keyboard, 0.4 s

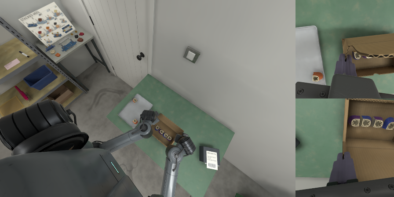R 228 804 40, 14 97 22, -90 3 43, 2. L 55 804 185, 25 95 20, 56 3 -83, 2. Base. Camera 986, 0 92 39, 100 0 0

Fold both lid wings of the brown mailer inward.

R> a13 f5 s2 i5 e12 l2 x2 L> f5 s15 i3 q13 l4 x2
